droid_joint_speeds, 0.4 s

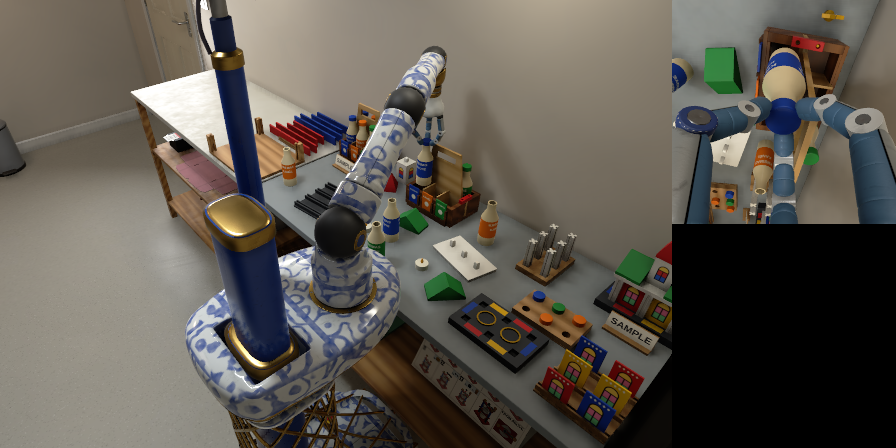R joints -16 55 25 43 -21 86 54, 615 266 240, 0 0 -100, 94 -35 0, 22, tips 0 -20 145, 16 10 145, -17 10 146. Torso joints 593. Base. Camera -424 -647 947, 47 64 -60, 79 -61 -4

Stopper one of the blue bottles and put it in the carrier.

[0.01, 0.00, 0.00, 0.07, 0.00, -0.07, 0.01, 0.95, 0.000, 0.000, 0.000, 0.000, 0.000, 0.000, 0.000, 0.000, 0.000, 0.000, 0.000, 0.000, 0.000]
